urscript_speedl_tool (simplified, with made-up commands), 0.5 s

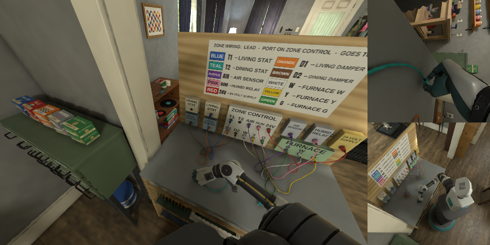R 69 682 358, -39 73 56, -83 0 -56, 0, tips 15 36 124, 16 58 126, 6 44 69, -10 40 61, -21 39 55. Base. Head -25 39. Camera 1557, 0 63 78, 100 0 0

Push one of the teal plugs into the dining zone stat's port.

speedl(in_tool([-0.183, -0.057, 0.039, 0.19, -0.09, 0.37]), a=5)
rq_move(254)
set_thumb([-0.003, -0.022, 0.009])
set_index([-0.006, 0.022, 0.010])
set_middle([0.000, 0.001, -0.011])
set_ring([0.000, 0.002, -0.007])
set_little([-0.002, 0.003, -0.007])
set_base([0.000, 0.000, 0.000])
set_head([0.00, 0.00])
